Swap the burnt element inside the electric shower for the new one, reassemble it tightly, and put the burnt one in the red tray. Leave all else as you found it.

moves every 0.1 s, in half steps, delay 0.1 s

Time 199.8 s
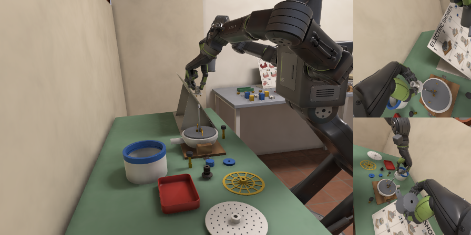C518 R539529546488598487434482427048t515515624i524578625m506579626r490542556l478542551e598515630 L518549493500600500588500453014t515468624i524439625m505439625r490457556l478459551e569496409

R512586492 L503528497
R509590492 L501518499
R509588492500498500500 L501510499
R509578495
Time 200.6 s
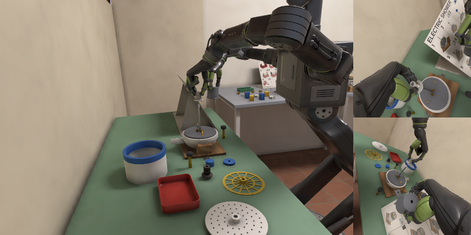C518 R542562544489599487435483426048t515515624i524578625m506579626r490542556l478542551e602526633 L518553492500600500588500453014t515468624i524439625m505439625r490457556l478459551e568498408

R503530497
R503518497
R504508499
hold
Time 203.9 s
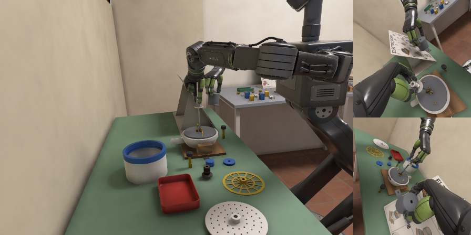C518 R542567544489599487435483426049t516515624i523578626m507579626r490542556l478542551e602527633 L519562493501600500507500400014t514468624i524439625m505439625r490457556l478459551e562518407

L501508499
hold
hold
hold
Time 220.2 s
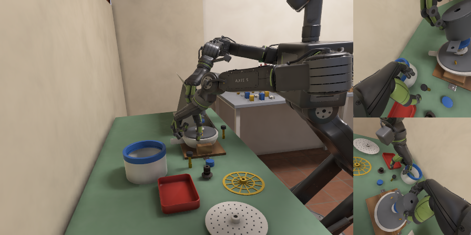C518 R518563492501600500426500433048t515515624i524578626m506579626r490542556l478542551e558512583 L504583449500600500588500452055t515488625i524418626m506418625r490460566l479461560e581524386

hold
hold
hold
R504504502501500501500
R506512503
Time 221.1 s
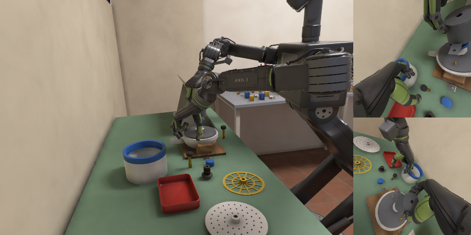C518 R519566492500600500426500433048t515515624i524578626m506579625r490542556l478542551e558514583 L504583450500600500588500452055t515488625i524418626m506418625r490460566l479461560e581524386

R503510503
hold
hold
hold
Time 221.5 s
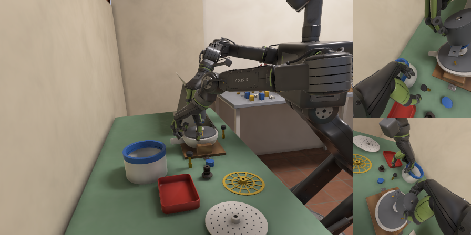C518 R519568492500600501426500433048t515515624i524578625m506579625r490542556l478542551e558515583 L504583449500600500588500452055t515488625i524418626m506418625r490460566l479461560e581524386

hold
hold
R503508503
R503518503
R503520503
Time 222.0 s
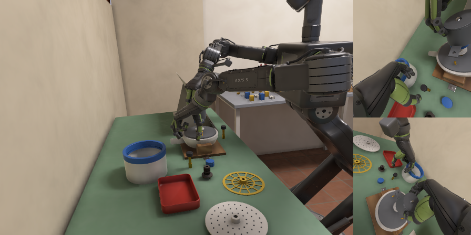C518 R519569492500600501425500433048t515515624i524578626m506579625r490542556l478542551e558516583 L505583449500600500588500452055t515488625i524418626m506418625r490460566l479461560e581524386

R503516503
R503516503
hold
hold
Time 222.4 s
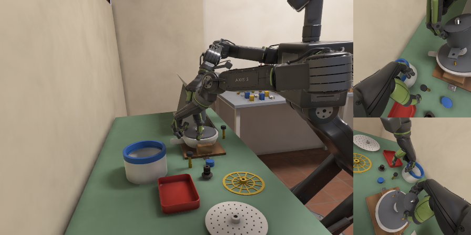C518 R519570492499600500425499433048t515515624i524578625m506579625r490542556l478542551e558517583 L505583450500600500588500452055t515488625i524418626m506418625r490460566l479461560e581524386

R500500503
R500486500
R503486500
R504494499
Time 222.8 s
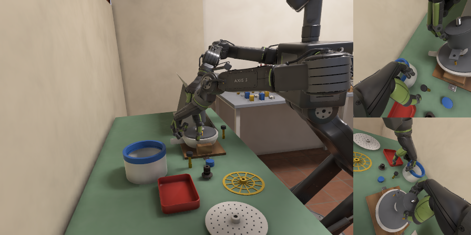C518 R519571492500600501425500433048t515515624i524579625m506579625r490542556l478542551e558516583 L504583450500600500588500452055t515488625i524418626m506418625r490460566l479461560e581524386

R507498499
R507500502
R507498504
R505498506
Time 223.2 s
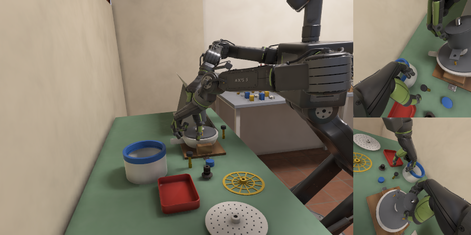C518 R519571492500600501425500433048t514516624i524579625m506579625r490542556l478542551e558516583 L504583449500600500588500452055t515488625i524418626m506418625r490460566l479461560e581524386

R504498507
R503500509
R498500507
R498500504i498487498m501487497
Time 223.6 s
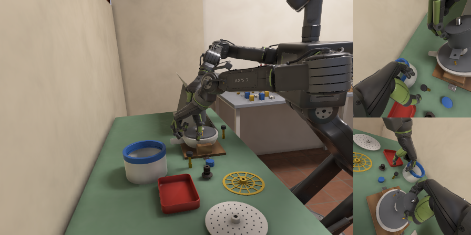C518 R519571492500600500426500433048t515516624i524579626m506580626r490542556l478542551e558517583 L504583449500600500588500453055t515488625i524418626m506418625r490460566l479461560e581524386

R499500501
R500500500
R503502500
R504504502
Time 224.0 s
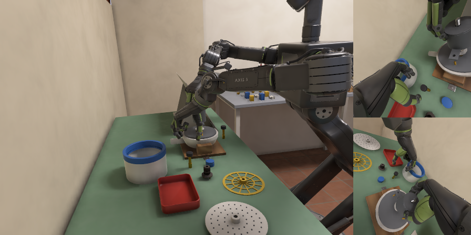C518 R519571492500600501425500433049t515516624i524579625m507580626r490542556l478542551e558517583 L504583450500600500588500452055t515488625i524418626m506418625r490460566l479461560e581524386

R506502503
hold
hold
R503510503
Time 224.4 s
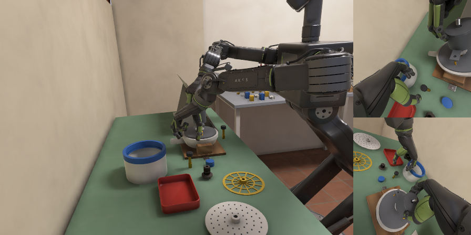C518 R519572492500600501426500433049t515516624i524579625m507580626r490542556l478542551e558517583 L504583449500600500588500452055t515488625i524418626m506418625r490460566l479461560e581524386

R503524503
R503528503
R503524503501502501500e497508497
R503520503e497504494
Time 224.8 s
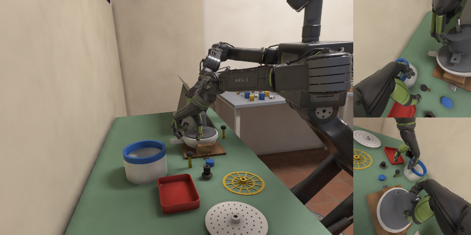C518 R519578492500600501425500434049t515516624i524579625m507580626r490542556l478542551e557520583 L504583449500600500588500452055t515488625i524418626m506418625r490460566l479461560e581524386

R503512503e499506499
R503506503e499506499
hold
L503498503
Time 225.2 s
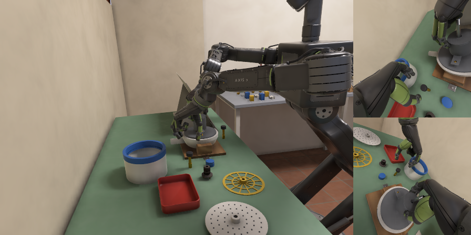C518 R519580492499600501425500434049t515516624i524579625m507580626r490542556l478542551e557521583 L504583449500600500588500452055t515488625i524418626m506418625r490460566l479461560e581524386

hold
R503500503 L503502503t500494500i500506500m500506500
R503508503 L501522504t500498500i499501500m500501500
R503518503 L503542506t500491499i499504499m500504499r500500499l500500499
R503518503 L501548504t500496500i500506500m500505500r500500499l500501500
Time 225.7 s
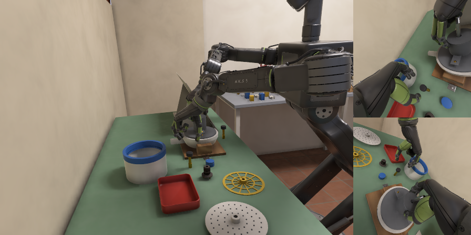C518 R519581492499600501425500434049t515516624i524579625m507580626r490542556l478542551e557522583 L504587450500600500588500452049t515485625i524421626m506421625r490460566l479461560e580526386

R503512503t503522496 L501546504t500496500i500505500m500505500r500500501
L503538503t500497500i500505500m500504500r500500501e491510505
L503530503t500499500i500501500e496502504
L501520501t500492499i500505499m500504499r500500499l500499499e496504504
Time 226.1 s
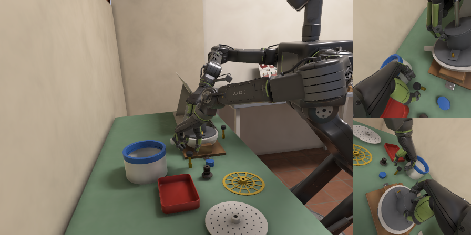C518 R519583492499600501425500434049t516516624i524579625m507579625r490542556l478542551e556523582 L505596450500600500588500452038t515479624i524427626m506426625r490460566l479462560e579528387

L503514500t500498500i500503500m500503500r500500499l500499500
L501500501t500494499i500504499l500499499
Lt500501500i500499500m500499501l501500500
Li500499500m501500500r500500501
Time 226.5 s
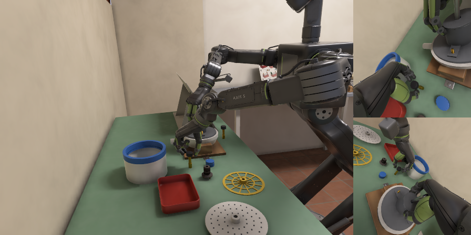C518 R519583492499600501425500434049t516515624i524578625m507579625r490542556l478542551e557523583 L505599450500600500588500452030t515475624i524430625m506429625r490460566l479461559e579529387

Ll500500501
Rt501517497i498492499m500491498 Lt500497500i500504500m500505500
Rt500506500i499497500m500497500
Rt500499500i500501500m500501500 Li500504500m500504500
R503500503t500497500i500503500m500503500 L501498501t500497500i500504500m500505500
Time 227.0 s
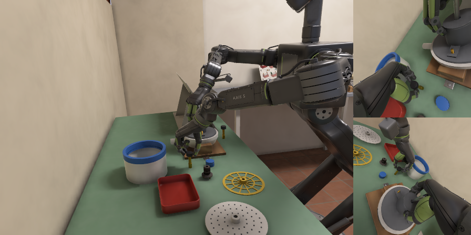C518 R519583492499600501425500434051t515514624i524580625m507580626r490542556l478542551e557523583 L505599450500600500588500452024t515473624i524433625m506434625r490460566l478461560e579529387

R503498503t500495500i500505500m500505500 Li500504500m500505500
Rt500489500i500510500m500509500r500500503l501498502e500492500 Lt500497500i500504500m500505500
R503490500t500492500i500508500m500507500r500499504l501497503 Lt500502500i500504500m500499500
R503466500t500496500i500504500m499503500r500498507l501498506 Li500504500m500499500
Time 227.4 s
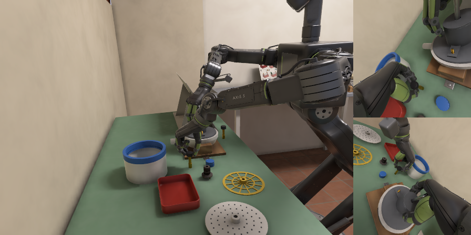C518 R519582492499600501425500434068t515505624i524589626m507589625r490542558l479540553e557522582 L504599450500600500588500452020t515473624i524437625m506437626r490460566l478461560e579528387

R504444502i500499500r500500504 Lt500498500i500499500m500502499
R504424502i500499500r500500504l500500503 Lt501489498i499502499m500506498r500500498l501500498
R504418502r500500502l500500502 Lt501485497i499503499m500507498r500500497
R510418507499496499500r500500502l500500502e511458506 Lt501489497l501500497
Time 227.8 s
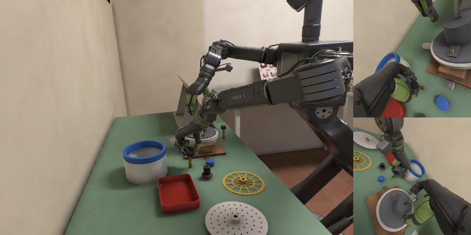C518 R519568492499600501425500434068t515505624i524589626m506589626r490541564l479539557e558515583 L505599450500600500588500452018t516471624i523438625m506437625r490460565l479461559e579528387

R522426515499494499500r500500502 L503494503t500488496i499506498m499507497r500500497
R550458533499488501500l500500501 L504470507500494500500t500487496i499507497m499509496r500500497l501500497
R575494548500482500500r500499501 L507444513500484500500t500486496r500500497
R582514552500480500500 L516436529500466500500t501485496i499507498r500500497l500500498
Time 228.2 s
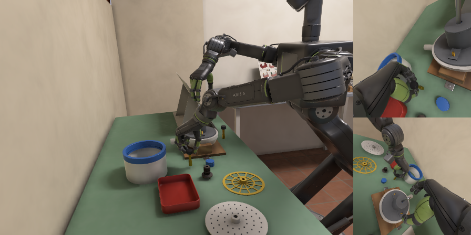C518 R529559499499600501431500427068t515505624i524589626m506589626r490541565l478539559e563511592 L505594451500600500591500458017t515471624i523439625m506438625r490460561l479460555e579526387

R577524551500482500500 L524440543500452500500t501484495m500509497r500500497l500500498
R568536543500484497500e528518553 L527446549500448500500t501482495i499508498l500500498
R555544536500484497500 L525452548500452500500t501481494i499509497m500510496r500499497l500499498
R540550525501484499500 L522456547500456500500t501480494m500511496l500499498
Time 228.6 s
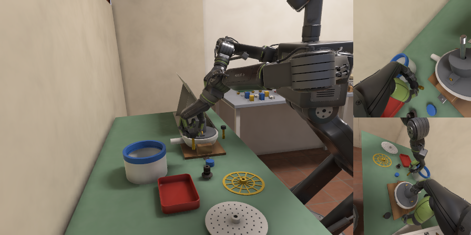C518 R543566508499600500441500419068t515505624i524589626m506589626r490540566l478539559e568515604 L510582461499600500600501493017t515470624i524439625m506438625r490460558l479460553e574522392

R528552518500486500500 L524460546499460499500m500511495
R519550512500488500500 L524460543499462499500r499499499l500499499
R514546509500490500500 L523462539500466500500
R510538505500492500500 L520466536500468500500e468472551
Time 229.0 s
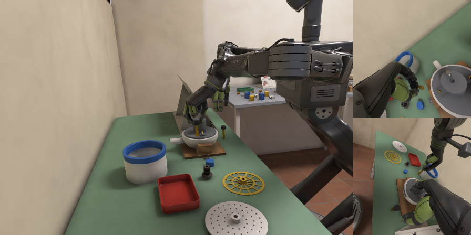C518 R547578511499600500449500414068t515505624i524589626m506589626r490540566l478539559e570522608 L514574470499600500598501522017t515470624i524439625m507438625r490459557l478459551e565517402

R506530500500494500500 L519470535500470497500r500498499e471472551
R503522500500494500500 L517472530500470497500e476474550
R501514501 L516474529500470500500e477482549
R501506501 L515480527500468500500e477488552
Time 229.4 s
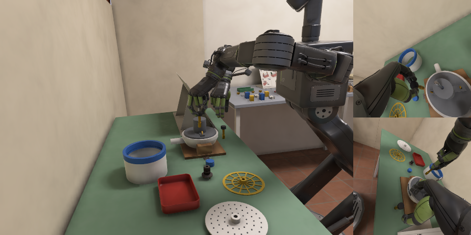C518 R548583512500600500453500412068t515505624i524589626m506589626r490540566l478539559e570525608 L518568477500600500590500544017t515470624i524439625m507438625r490457556l478459551e560511413

L515488525500470500500
L511500517500476500500
L507510510500482500500
L504514502
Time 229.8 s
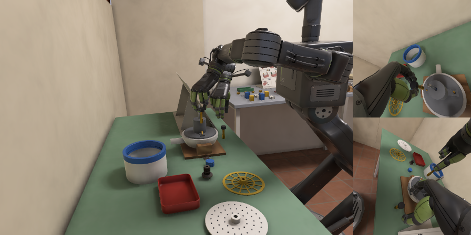C518 R548583512500600500453500412068t515505624i524589626m506589626r490540566l478539559e570525608 L519568481500600500580500560017t515470624i524439625m507438625r490457556l478459551e556511421

L503514500
L503510500
L503506500500500500500
hold
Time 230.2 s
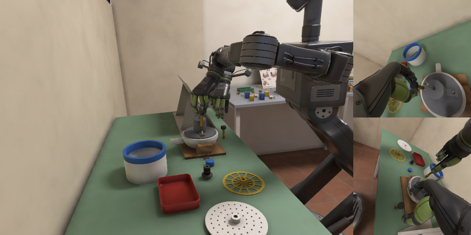C518 R548583512500600500453500412068t515505624i524589626m506589626r490540566l478539559e570525608 L520570481500600500579500561017t515470624i524439625m507438625r490457556l478459551e555512422

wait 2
L501498499
hold
R503500497 L502498496
L502498496
R501498499
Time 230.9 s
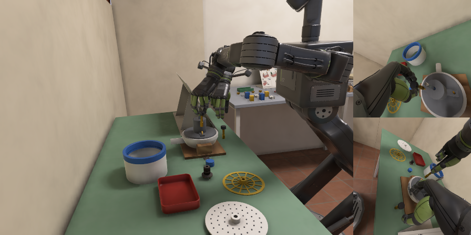C518 R548584511500600500453500412068t515505624i524589626m506589626r490540566l478539559e570526608 L520571481500600500579500561017t515470624i524439625m507438625r490457556l478459551e556512421

hold
hold
L501508499499500499500
L501516499497500497500
L501516501
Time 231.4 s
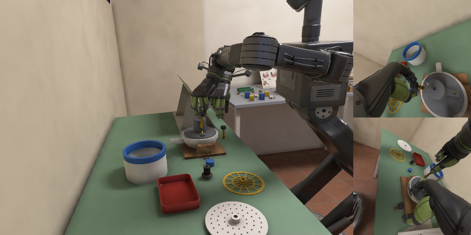C518 R548583511500600500453500412068t515505624i524589626m506589626r490540566l478539559e570525608 L519573480501600499579500561017t515470624i524439625m507438625r490457556l478459551e555513422

L501514501497500500500
L503512500
L501510499500498500500e498500504
L501506499500484500500e497488517
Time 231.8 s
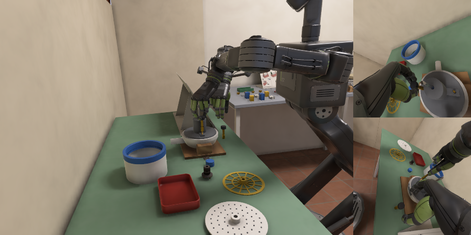C518 R548583511500600500453500412068t515505624i524589626m506589626r490540566l478539559e570525608 L519576481501600498579500561017t515470624i524439625m507438625r490457556l478459551e554514423

L503502500500468500500e495478530
L503500500501456501500e496470539
L503500500500450500500e497466547
L503498500500446500500t502480493m499512495e498466551
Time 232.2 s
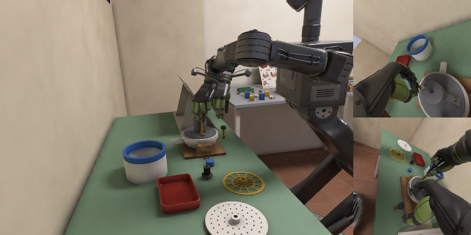C518 R548584511500600500453500412068t515505624i524589626m506589626r490540566l478539559e569525608 L520577481502600498557500582017t515470624i524439625m507438625r490457556l478459551e553508431

L501498499500448500500e500470547
L501498499500468500500
hold
hold
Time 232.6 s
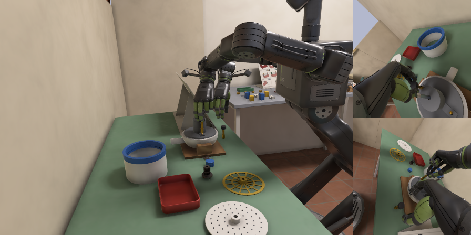C518 R548584512500600500453500412068t515505624i524589626m506589626r490540566l478539559e569525608 L520577481502600499535501594017t516470624i524439625m507438625r490457556l478459551e553505437

L501504499
L503508500
L503510500
L501508499
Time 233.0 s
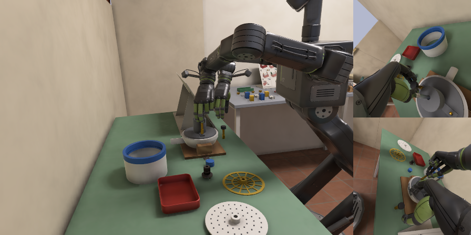C518 R548584511500600500453500412068t515505624i524589626m506589626r490540566l478539559e570525608 L519578481501600499535501594017t516470624i524439625m507438625r490457556l478459551e553506437

hold
L504504499
hold
hold
L504504499503528500500e506492483
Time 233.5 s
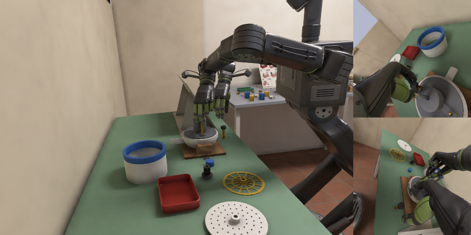C518 R548583512500600500453500412068t515505624i524589626m506589626r490540566l478539559e570525608 L519579481501600499535501594017t516470624i524439625m507438625r490457556l478459551e553506438

L504504499503560503500
L506504497503586503500
L504506496500600500500e524492423
L503506497500606500500t499480494
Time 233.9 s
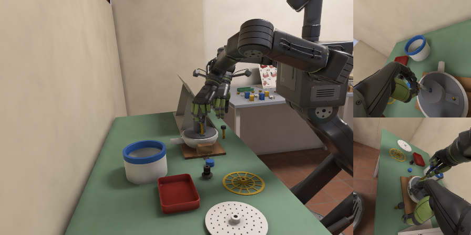C518 R548583511499600500453500412068t515505624i524589626m506589626r490540566l478539559e570525608 L519579481500600500581500559016t518470624i524439625m506439625r490457556l478459551e557503426

L504506499500608500500e539506407
L506506497500608500500
L504506496500608500500e546520414
L504506496500596500500
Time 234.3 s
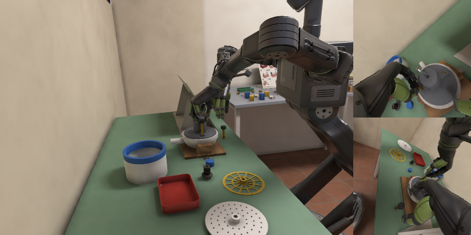C518 R548583511499600500453500412068t515505624i524589626m506589626r490540566l478539559e570526608 L519579481500600500599500483016t517470624i524439625m506438625r490457556l478459551e566505406

L504508496501582501500e530506459
L504508496501574501500e524502470
L504508496507562504500e518514472
L503508494513554505500t498480493i498508498e515530469
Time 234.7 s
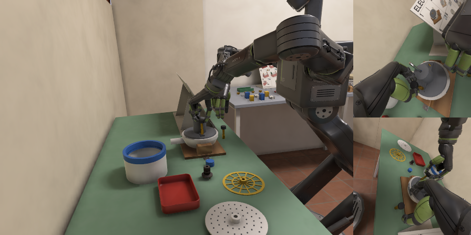C518 R548583511500600500453500412068t515505624i524589626m506589626r490540566l478539559e570525608 L520579481499600503575502434016t517470624i524439625m506438625r490457556l478459551e572506399

L502508493514552503500e511556465
L500508494514552506500e507580466
L500508494514556509500e504596472
L500510494514560512500e499600484
